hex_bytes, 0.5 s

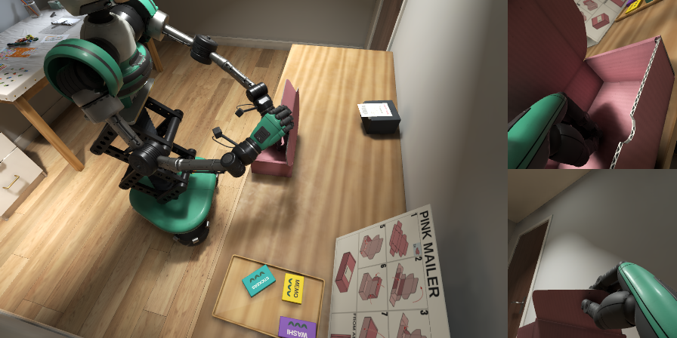R 58 544 637, 57 23 79, 47 -88 -8, 0, tips 21 46 122, 21 58 127, 3 51 124, -12 46 119, -27 48 109. L 54 776 710, 13 98 -14, -61 19 77, 0, tips 13 -44 121, 21 -51 126, 3 -50 124, -13 -51 122, -27 -53 109. Base. Camera 1591, -4 79 62, 100 6 0

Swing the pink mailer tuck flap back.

7B771A83B6678274CBFFF8568327DE8098338278008008008008008008008008007EB809818800800800FFF84866B73E7EA8D578580B8797BF8008008008008008008007FF7FD
